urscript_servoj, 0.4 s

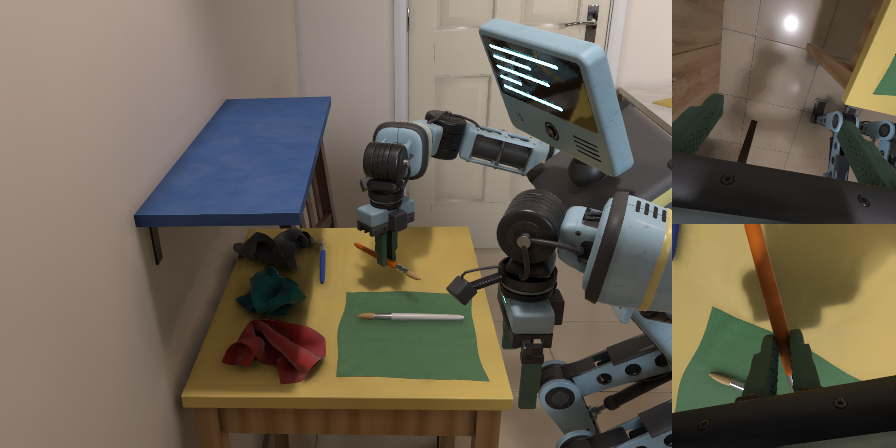R joints 145 12 -88 82 -77 96 -60, 560 -15 67, 0 1 -100, -76 -66 -1, 13. L joints 54 118 6 112 123 -98 22, 390 453 159, 0 0 -100, 0 -100 0, 110. Torso joints 175. Base. Camera 561 1156 715, 8 -90 -44, -100 -6 -5
servoj([2.5341, 0.2169, -1.5391, 1.4295, -1.3376, 1.6760, -1.0552]) # right
rq_move(225) # right
servoj([0.9491, 2.0598, 0.1067, 1.9512, 2.1532, -1.7042, 0.3879]) # left
rq_move(0) # left
set_torso([0.175])
set_base([0.000, 0.000, 0.0000])

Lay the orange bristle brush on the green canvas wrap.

servoj([2.5199, 0.1351, -1.5127, 1.4239, -1.3481, 1.6802, -1.2512]) # right
rq_move(231) # right
set_base([0.000, 0.000, -0.0002])
